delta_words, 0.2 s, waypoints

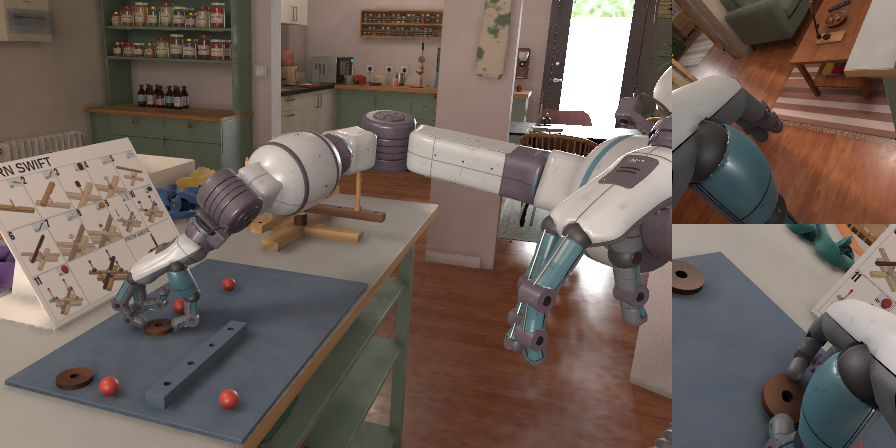R -288 470 937, -2 100 -4, -100 -2 -1, 24, tips 23 27 135, 25 87 135, 9 54 86. L 236 242 514, 0 100 0, 90 0 44, 119, tips 21 14 152, 30 -130 154, 6 -130 154. Base. Camera 1331, 1 28 96, 100 -3 0

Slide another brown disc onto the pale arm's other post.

R right 7 up 28 away 23 tipaway 0 close 15t503523490i504478491m500500496 L right 0 B500500500
